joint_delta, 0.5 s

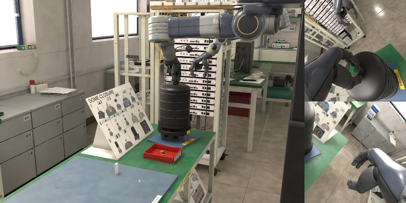R joints 92 90 -109 100 85 -34 2, 444 -414 296, 0 0 -100, 99 14 0, 40, tips 14 19 124, 24 74 126, 7 75 126, -10 40 66, -22 39 60. L joints 5 85 -100 70 -76 45 154, 479 -141 306, 0 0 -100, -10 99 0, 24, tips 15 -28 124, 24 -66 125, 6 -66 125, -10 -43 56, -22 -42 51. Torso joints 771. Base. Camera -111 1341 611, 42 -87 -25, -90 -44 0

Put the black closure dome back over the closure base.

R501500500500500500500501t500499500i500501500m500500500r500500500l500500500 L472458561407578609254485t502476492i498512496m500513495r500500500l500500500 B500500500
